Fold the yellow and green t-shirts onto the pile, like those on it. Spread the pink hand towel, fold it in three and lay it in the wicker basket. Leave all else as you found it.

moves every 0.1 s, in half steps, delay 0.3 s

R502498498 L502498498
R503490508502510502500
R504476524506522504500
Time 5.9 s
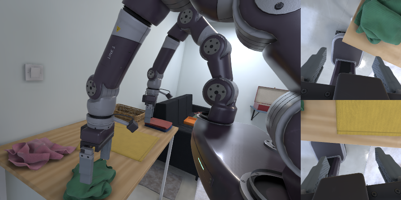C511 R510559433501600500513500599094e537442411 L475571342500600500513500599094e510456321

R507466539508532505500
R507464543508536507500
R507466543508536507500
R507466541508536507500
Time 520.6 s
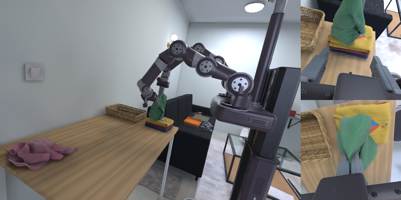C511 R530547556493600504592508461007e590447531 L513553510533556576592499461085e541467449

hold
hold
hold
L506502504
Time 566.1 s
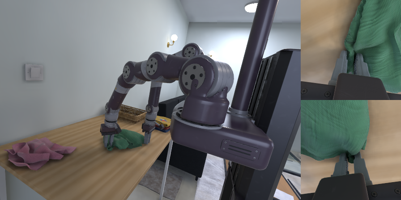C511 R513612470500600500539500592016e522486464 L456612443496600506585500553014e488501405

L500502496498500500497
R502502498500500500497
L502504496500500500497
hold
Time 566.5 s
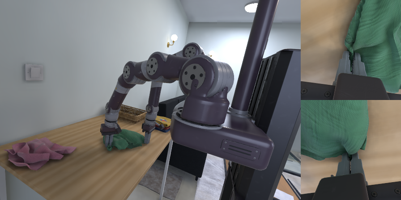C511 R513612470499600500539501592007e523486464 L456612443496600505585501553005e488502405

hold
R504502498500500498497
hold
L502502498500500500504
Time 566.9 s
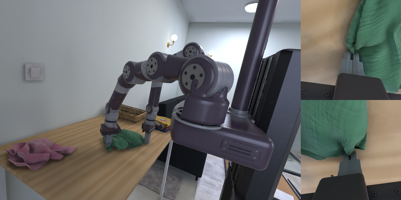C511 R513612470499600499539501592003e523486464 L456612443496600506585501553004e488501405

R502502496502500500504
hold
hold
hold
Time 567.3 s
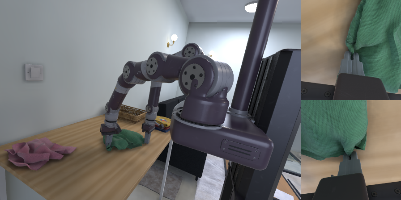C511 R513612470500600500539500592002e522486465 L456612443495600506585501553004e488501405

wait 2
R502486498 L502496494
R500468498 L505488490498502500500
R494448502 L507480482498510500500
R490434503 L512476475498518502500
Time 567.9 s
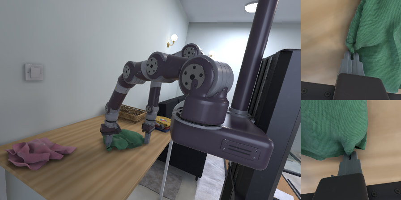C511 R513612470500600500539500592003e521485465 L456612442495600506585501553004e488501405

R481422507 L514476471500524502500
R471416510 L516482469498528502500
R459416515 L516488471498530502500
R453420519 L514492473498528502500
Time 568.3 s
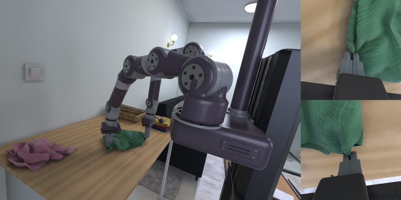C511 R511599472499600500539500592003e520472465 L458608438495600506590502543004e488493404

R467448512 L509496483
R488478503 L505498492500506500500
L502498498
hold
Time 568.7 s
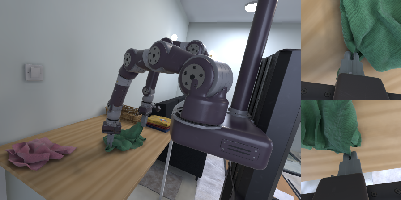C511 R503584475500600500539500592003e522460463 L461606434495600505596503526004e488489403

hold
hold
R502500496 L500498498
hold
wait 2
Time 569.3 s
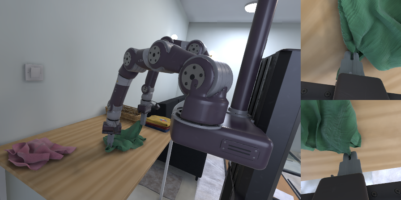C511 R503584475500600500539500592003e522460463 L461606434495600505597503526004e488489403

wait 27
L500498498
hold
hold
R471480514502500504500
R440464528504500506500
R425456535503500508500
R425460535505500508500
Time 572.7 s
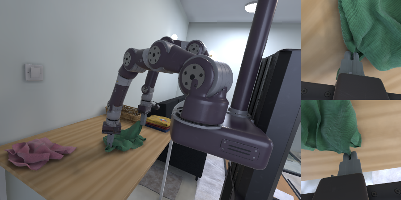C511 R503584475500600500539500592003e522460463 L461606434495600505597503526004e488489403

R427472537507500513500
R429488537507500515500
R431496537509500515500
R431498537509500515500
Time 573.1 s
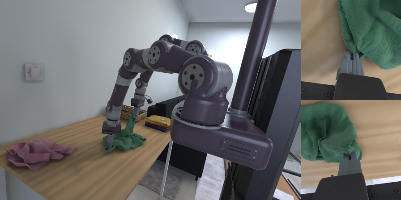C511 R485576484493600504539499592003e520459462 L461606434495600505597503526004e488489403

R431498535509500515500
R433500535509500515500
R433512535509500517500
R437526534509500517500
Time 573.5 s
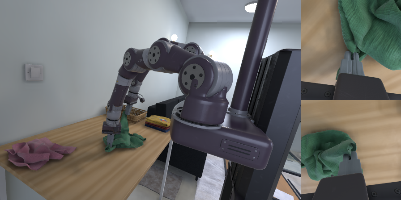C511 R470575492484598509539498592003e517464464 L461606434495600505597503526004e488489403

R439532534509500517500
R437534534511500515500
R437534534511500515500
R440536532509500515500
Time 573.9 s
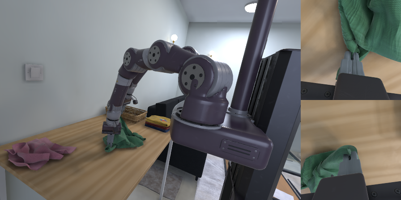C511 R457580499473595515539497592003e513474466 L461606434495600505597503526004e488489403

R448540528507500515500
R456548525507500513500
R460552523507500511500
R462548521505500510500
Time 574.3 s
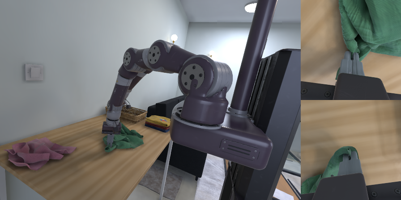C511 R444588506465592520540495592003e509488468 L461606434495600505597503526004e488489403

R477530512
R494510504504500504500
R500498498 L502498498
hold
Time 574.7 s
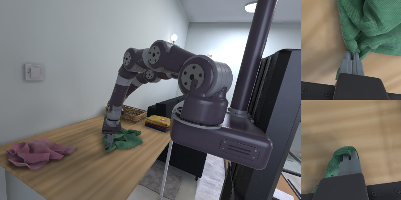C511 R437598511460589522540495592003e508504469 L461606434495600505597503526004e488489403

hold
hold
hold
hold
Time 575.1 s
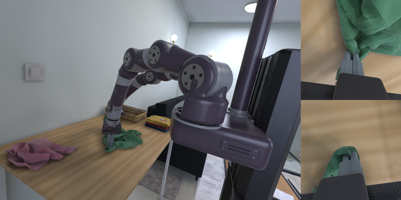C511 R436598511459588523540494591003e508505469 L461606434495600505597503526004e488489403

R502498498500500500535
hold
hold
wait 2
R504490498
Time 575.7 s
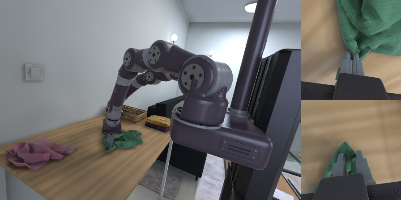C511 R436598511459588523540494591038e508505469 L461606434495600505597503526004e488489403

R506480500
R516462505500498496500
R531448508501496492500
R541438509501496490500
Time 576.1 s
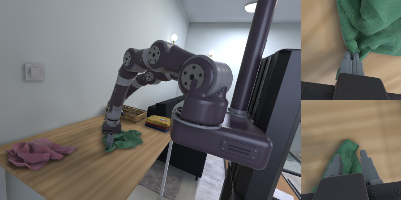C511 R437597511459588523540494591038e508503469 L461606434495600505597503526004e488489403

R548438507499494488500
R560448502499488484500
R581466496497482480500
R593478491498476478500
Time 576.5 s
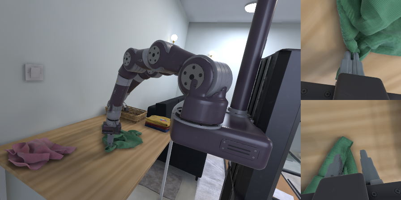C511 R443587513463590523537492592038e510489471 L461606434495600505597503526004e488489403

R597480489496474478500
R597480489496474478500
R597480491498476478500
R597480489498474478500
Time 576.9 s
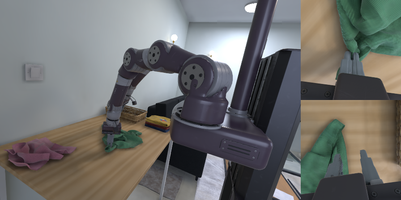C511 R459580513472595517523489597038e516475473 L461606434495600505597503526004e488489403

R599482489496474476500
R593488489495474480500
R583496488495472486500
R577502486495470490500
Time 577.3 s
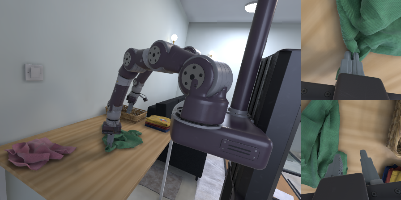C511 R479576511484598511503490599038e523466475 L461606434495600505597503526004e488489403

R575504485497470490500
R575504485497470490500
R575504485495470490500
R575504485495470490500
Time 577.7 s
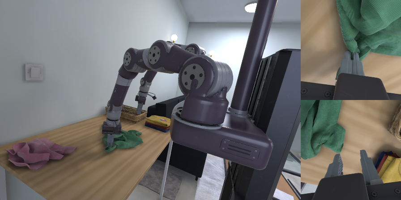C511 R496576509492600505482494598038e530461477 L461606434495600505597503526004e488489403

R575506485495470490500
R553502490496478494500
R525500494
hold
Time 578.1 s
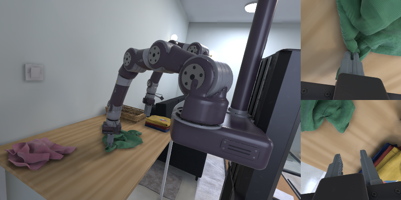C511 R511577507498600501461498592038e535459479 L461606434495600505597503526004e488489403

R500498498
hold
hold
hold
